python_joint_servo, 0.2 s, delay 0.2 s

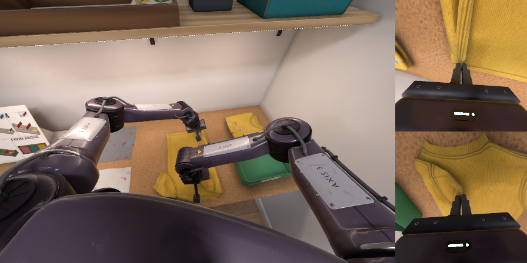R joints 76 -11 -118 92 -75 -28 173, 326 60 36, 27 -10 -96, -38 90 -20, 3. L joints 70 31 -101 73 -41 -20 149, 614 140 30, 40 -11 -91, -36 90 -26, 3. Torso joints 789. Base. Camera 127 21 711, 57 15 -81, 26 -97 0
right.servo_j([1.331, -0.188, -2.066, 1.613, -1.311, -0.497, 3.019])
right.gripper.move(0.003)
left.servo_j([1.218, 0.536, -1.761, 1.269, -0.715, -0.358, 2.604])
left.gripper.move(0.003)
torso.move(0.789)
base.move(0.000, 0.000, 0.000)

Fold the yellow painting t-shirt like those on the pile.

right.servo_j([1.326, -0.151, -2.057, 1.637, -1.249, -0.506, 2.979])
right.gripper.move(0.029)
left.servo_j([1.231, 0.486, -1.758, 1.221, -0.804, -0.374, 2.628])
left.gripper.move(0.028)
base.move(0.000, 0.000, 0.001)
